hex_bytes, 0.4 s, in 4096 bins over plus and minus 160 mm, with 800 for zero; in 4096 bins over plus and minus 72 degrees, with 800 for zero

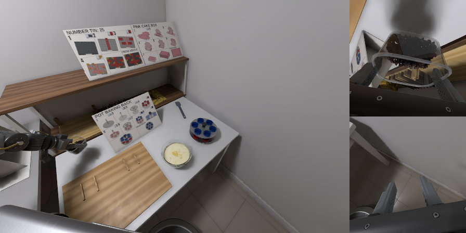R 758 529 106, 9 83 56, 99 0 -16, 46. L -603 619 423, 19 83 53, -94 0 34, 97. Base. Head 9 43. Camera 1523, 0 68 73, 100 0 0

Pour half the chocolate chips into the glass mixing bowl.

80080080080080080094D6E239481C76C84370C352800800800800800
